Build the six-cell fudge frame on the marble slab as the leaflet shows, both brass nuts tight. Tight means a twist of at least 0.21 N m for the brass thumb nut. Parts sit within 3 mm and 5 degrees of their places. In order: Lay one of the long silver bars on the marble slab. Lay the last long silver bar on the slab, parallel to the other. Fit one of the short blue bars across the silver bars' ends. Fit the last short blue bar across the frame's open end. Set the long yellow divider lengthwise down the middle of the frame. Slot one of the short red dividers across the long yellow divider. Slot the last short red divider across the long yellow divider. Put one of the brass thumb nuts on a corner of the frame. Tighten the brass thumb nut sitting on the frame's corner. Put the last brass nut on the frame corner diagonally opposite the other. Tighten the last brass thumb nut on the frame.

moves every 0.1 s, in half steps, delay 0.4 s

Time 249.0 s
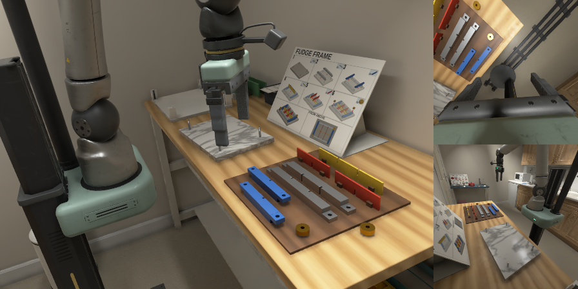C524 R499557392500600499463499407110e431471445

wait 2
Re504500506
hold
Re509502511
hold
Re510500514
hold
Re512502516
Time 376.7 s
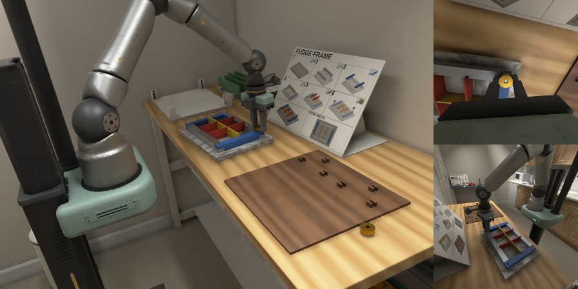C524 R523614523500600500558500418029e453499511

R500500500500500500510
hold
hold
hold
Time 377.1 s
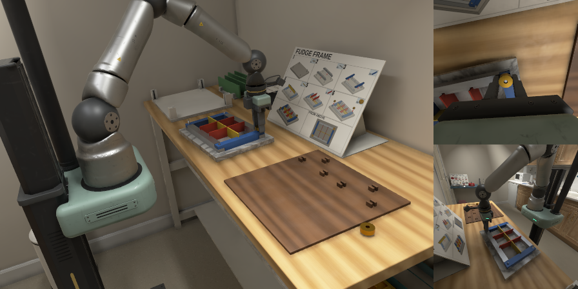C524 R523614523500600500533500406029e452500514

R500500500500498500500
R500500500500478500500
R500500500500454500500
R500500500500430500500
R500500500500410500500
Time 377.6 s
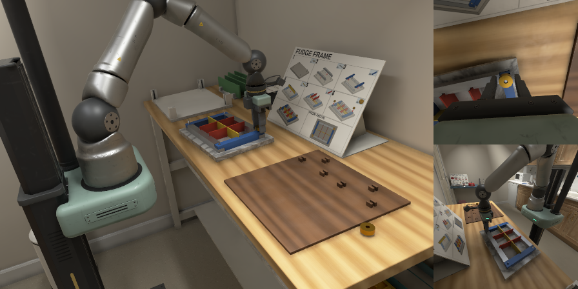C524 R523614523500600500533500406039e452500514

R500500500500402500500
R500500500500402500500
R500500500500402500500
R500500500500400500500
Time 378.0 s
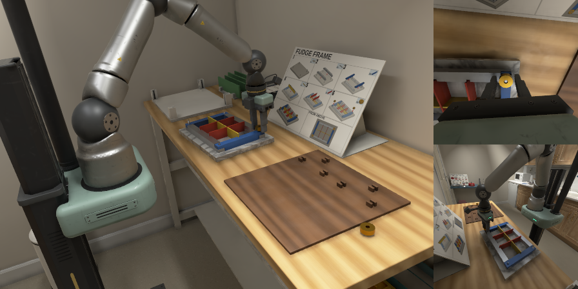C524 R523614523500600499562500422039e453499511

R500500500500400500500
R500500500502402501500
R500498500500402500500
R500500500500402500500
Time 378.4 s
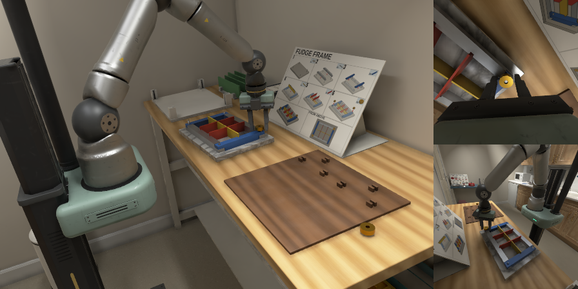C524 R523614523501600500600499495039e458495502

R500500500499402502500
R501500498499400502500
R500500500500400500500
R499500502500402500500
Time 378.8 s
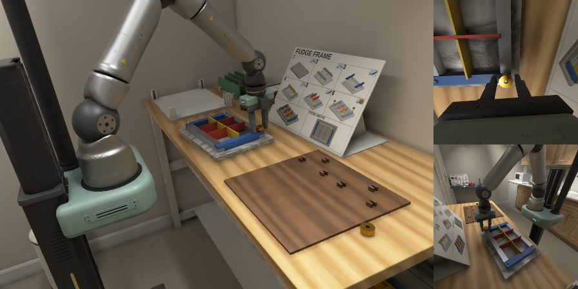C524 R523614523501600500581499559039e461494497

R500500500500416500500
R500500500500432500500
R500500500500460500500
R500500500500486500500
